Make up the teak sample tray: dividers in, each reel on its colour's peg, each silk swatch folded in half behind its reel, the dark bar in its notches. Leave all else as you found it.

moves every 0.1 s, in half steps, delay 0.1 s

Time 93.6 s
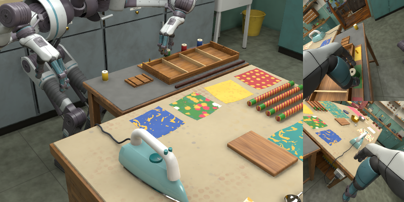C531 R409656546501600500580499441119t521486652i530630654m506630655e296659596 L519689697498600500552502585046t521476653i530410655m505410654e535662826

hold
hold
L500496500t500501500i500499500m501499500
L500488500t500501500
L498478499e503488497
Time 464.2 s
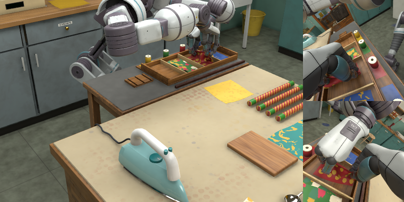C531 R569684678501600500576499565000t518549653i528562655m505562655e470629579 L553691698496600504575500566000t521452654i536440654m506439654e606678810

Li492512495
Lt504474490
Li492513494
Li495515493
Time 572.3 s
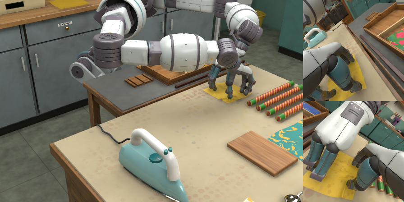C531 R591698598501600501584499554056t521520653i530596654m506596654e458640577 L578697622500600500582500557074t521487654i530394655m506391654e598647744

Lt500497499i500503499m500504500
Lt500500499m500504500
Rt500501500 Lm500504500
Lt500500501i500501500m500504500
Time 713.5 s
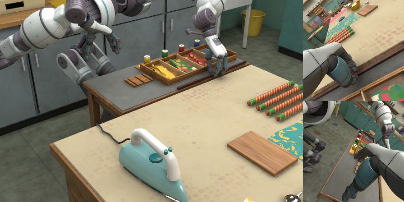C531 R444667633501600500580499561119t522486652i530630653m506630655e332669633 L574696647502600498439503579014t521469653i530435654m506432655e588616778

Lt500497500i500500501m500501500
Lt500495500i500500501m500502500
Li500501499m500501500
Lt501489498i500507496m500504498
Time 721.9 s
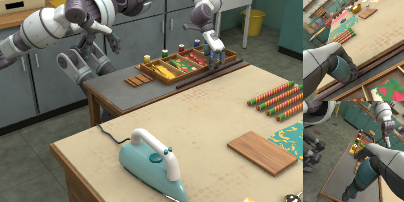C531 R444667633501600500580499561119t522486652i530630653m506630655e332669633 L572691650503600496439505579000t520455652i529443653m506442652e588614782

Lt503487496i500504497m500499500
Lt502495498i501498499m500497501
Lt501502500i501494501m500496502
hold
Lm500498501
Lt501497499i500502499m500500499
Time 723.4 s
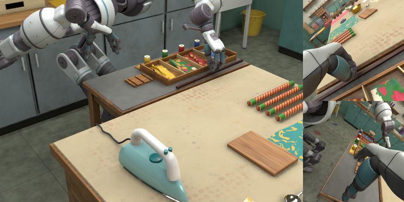C531 R444667633501600500580499561119t522486652i530630653m506630655e332669633 L572691650503600496439505579000t521451653i530435655m506436655e588614782

Lt502484494i499512495m500505497
Lt501492498i499506498m500502499
Lt501500500i500502500m500499501
Lt501500500i501501500
hold
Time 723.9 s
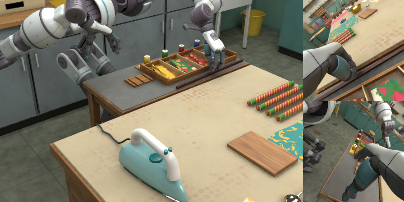C531 R444667633501600500580499561119t522486652i530630653m506630655e332669633 L572691650503600496439505579000t521450653i530435655m506438654e588614782

Li500502499
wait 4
L501500498t500502500i500497500m500495500
L504500495t500516501i500483502m499481502
L504500495500498500500t500530501i501469501m500467502
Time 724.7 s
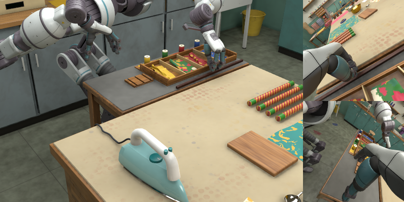C531 R444667633501600500580499561119t522486652i530630653m506630655e332669633 L572691650503600496439505579003t521454653i530431655m506431655e588614782

L504500495t500531500i500469499m500475500
L504498495t500520499i499481498m501485498
L504498495i499491499m500491499
L504500495
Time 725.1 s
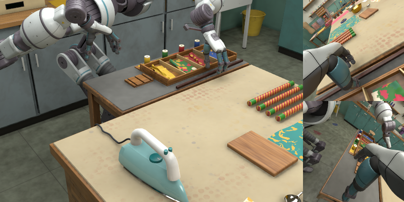C531 R444667633501600500580499561119t522486652i530630653m506630655e332669633 L573691649503600496439505579061t521484653i530401654m506404654e588614781

L504500493500498500500m500496500
L504500493
L504500495
L504500495
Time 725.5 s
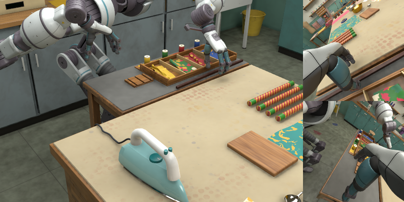C531 R444667633501600500580499561119t522486652i530630653m506630655e332669633 L574691648503600496438505578064t521485653i530400655m506400655e588614780

L504500495500498500500
hold
hold
hold
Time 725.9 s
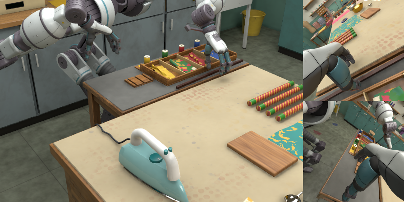C531 R444667633501600500580499561119t522486652i530630653m506630655e332669633 L574691647503600496437505578064t521485653i530400655m506400655e588614779

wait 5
L500506500
L500512500
L500518500
L500516500
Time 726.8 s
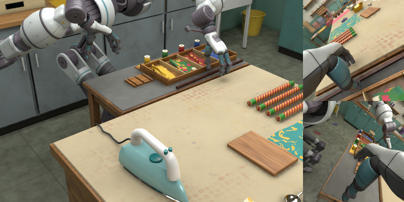C531 R444667633501600500580499561119t522486652i530630653m506630655e332669633 L574693647503600496437505578064t521485653i530400655m506400655e588616779

L500516500e501504498
L500514500e499502496
L500510500
L500508500
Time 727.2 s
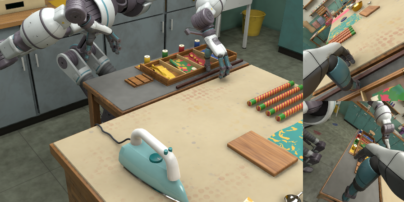C531 R444667633501600500580499561119t522486652i530630653m506630655e332669633 L574696647503600496437505578064t521485653i530400655m506400655e588617778

L500508500
L500506500
L500506500
Lt501499500
L500506500500500500500
hold
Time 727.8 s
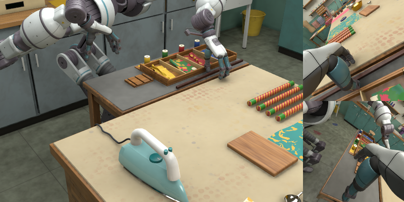C531 R444667633501600500580499561119t522486652i530630653m506630655e332669633 L574696647503600497437504578064t521484653i530400655m506400655e588617778

Lt501500501
hold
Lt502500501
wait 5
Lt502501500
hold
hold
hold
Lt502501500
hold
Lt503501499
hold
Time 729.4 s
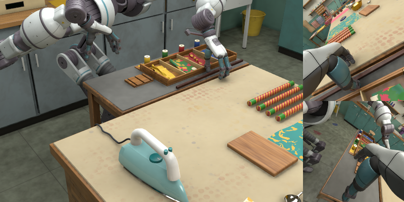C531 R444667633501600500580499561119t522486652i530630653m506630655e332669633 L574696647503600497437504578064t522485652i530400655m506400655e588617778

hold
hold
Lt502500501
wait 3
L500502500
L501500498
L501500496
L504500495
L504500495
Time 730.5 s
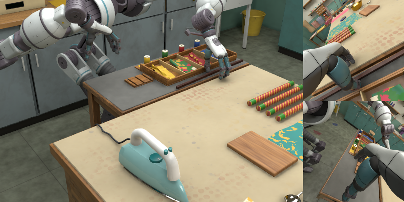C531 R444667633501600500580499561119t522486652i530630653m506630655e332669633 L574696647503600497437504578065t523485653i530400655m506400655e588617778

L506500494t500499500
L504500493t499499500
L504500495
L503500497t499499500
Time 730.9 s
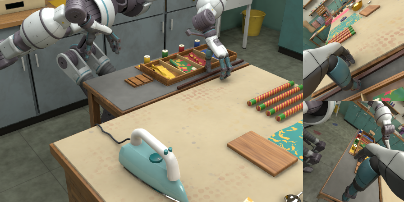C531 R444667633501600500580499561119t522486652i530630653m506630655e332669633 L575696645503600497437504578064t523485653i530400655m506400655e588618777

Lt499499500
hold
Lt499500500
hold
hold
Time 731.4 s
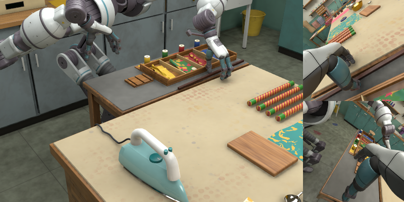C531 R444667633501600500580499561119t522486652i530630653m506630655e332669633 L576696645503600497437505578064t522484653i530400655m506400655e588618777

hold
hold
hold
hold
hold
hold
hold
hold
Lt499500500
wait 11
Lt500499499
hold
hold
Lt500500501
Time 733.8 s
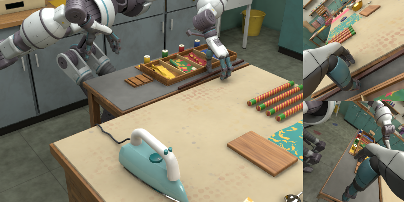C531 R444667633501600500580499561119t522486652i530630653m506630655e332669633 L576696645503600497437505578063t521484653i530400655m506400655e588618777

hold
hold
hold
hold
hold
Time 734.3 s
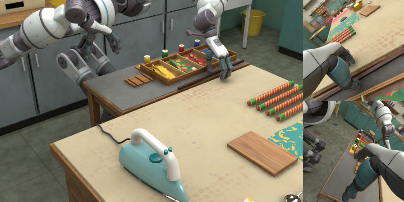C531 R444667633501600500580499561119t522486652i530630653m506630655e332669633 L576696645503600497437504578064t521484654i530400655m506400655e588618777

hold
Lt501500499
hold
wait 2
L497500503t500496501i500503500m500504500
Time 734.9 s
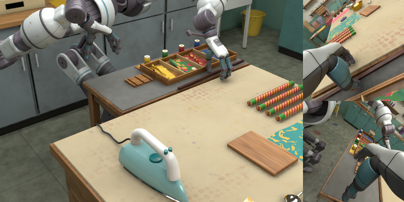C531 R444667633501600500580499561119t522486652i530630653m506630655e332669633 L576696645503600497437505578064t522484653i530400655m506400655e588618777

L496500507t500493501i500507500m500507500
L496500507500498500500t499490500i500510500m500510500
L496500507t499489500i500511500m500511500
L494500506500498500500t499489500i500511500m500511500
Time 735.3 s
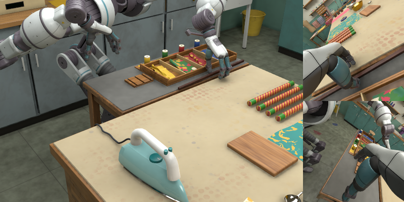C531 R444667633501600500580499561119t522486652i530630653m506630655e332669633 L575696646503600497437505577045t521475653i530410655m506410655e588618778

L496500507t500490500i500506500m500505500
L496500507500498500500t500497500i500506500m500505500e499492504
L496500507t500496500
L494500506t500497499i500504499
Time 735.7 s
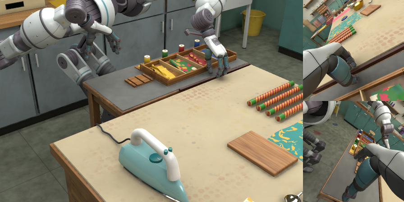C531 R444667633501600500580499561119t522486652i530630653m506630655e332669633 L574696648503600496436505576029t521467653i530418655m506418655e588617779

L494500506500498500500t501490498i500507498m500504499
L496500507t500499500i500499500m499500500
L496500507500498500500i500498501m500499500
hold
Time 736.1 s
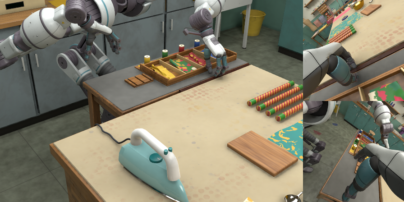C531 R444667633501600500580499561119t522486652i530630653m506630655e332669633 L573696649503600496435505576023t521463653i530420654m506419654e588617779

hold
Lt500501500
hold
hold
L499500502
Lm500501500
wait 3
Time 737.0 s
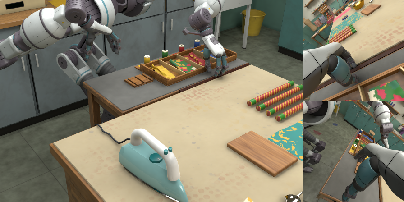C531 R444667633501600500580499561119t522486652i530630653m506630655e332669633 L573696650503600496435505576026t521465653i530419655m506418655e588617780

hold
Lm499502499
hold
hold
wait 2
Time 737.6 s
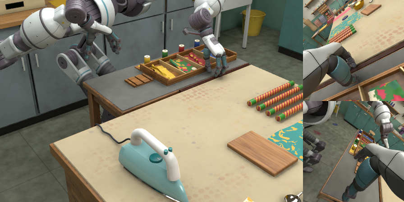C531 R444667633501600500580499561119t522486652i530630653m506630655e332669633 L573696650503600496435505576026t521465653i530419655m505418654e588617780

Lm501502500
hold
hold
hold
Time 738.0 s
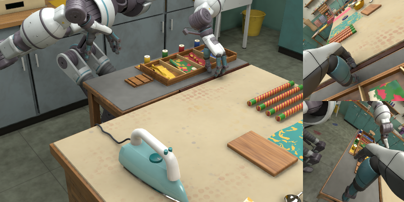C531 R444667633501600500580499561119t522486652i530630653m506630655e332669633 L573696650503600496435505576026t521465653i530419655m506418655e588616780

hold
hold
hold
Lm500503499
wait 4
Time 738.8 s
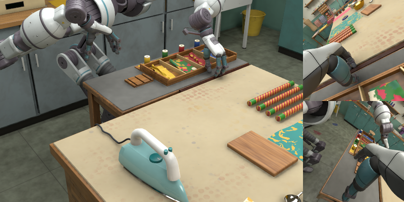C531 R444667633501600500580499561119t522486652i530630653m506630655e332669633 L573696650503600496435505576026t521465653i530419655m506418655e588616780

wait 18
Lm500504498
hold
hold
hold
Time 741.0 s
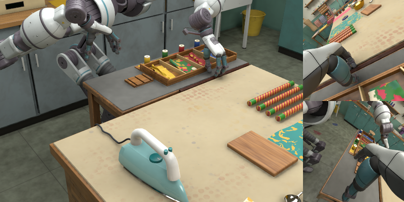C531 R444667633501600500580499561119t522486652i530630653m506630655e332669633 L573696650503600496435505576025t521465653i530419655m506420653e588616780

Lm500502500
hold
hold
hold
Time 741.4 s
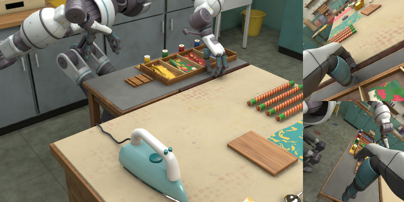C531 R444667633501600500580499561119t522486652i530630653m506630655e332669633 L573696650503600496435505576026t521465653i530419655m506419654e588616780

hold
hold
Lm501502500
hold
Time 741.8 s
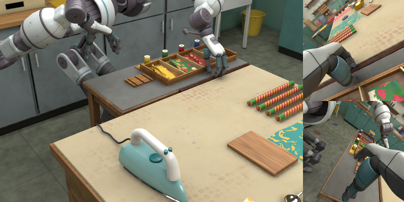C531 R444667633501600500580499561119t522486652i530630653m506630655e332669633 L573696650503600496435505576026t521465653i530419655m506419654e588616780

hold
hold
hold
hold
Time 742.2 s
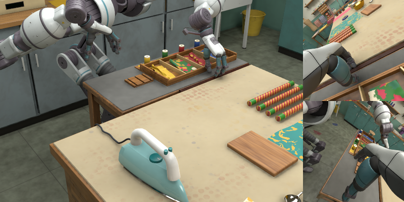C531 R444667633501600500580499561119t522486652i530630653m506630655e332669633 L573696650503600496435505576026t521465653i530419655m506418655e588616780

Lm499503499
hold
hold
hold
hold
